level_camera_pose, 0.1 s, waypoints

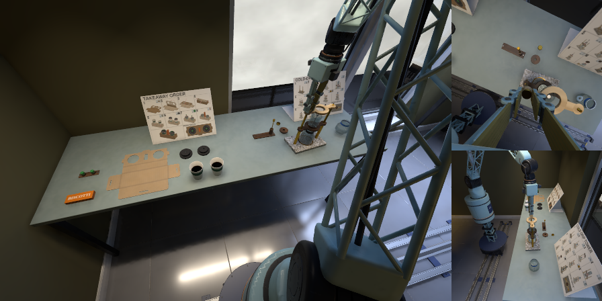R 439 548 790, 0 100 0, 86 0 50, 26. Base. Camera 847, 0 75 66, 100 0 0
R610637448500600500586500550026 B500500500

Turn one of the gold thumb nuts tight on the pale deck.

R609637448500600500600500501000
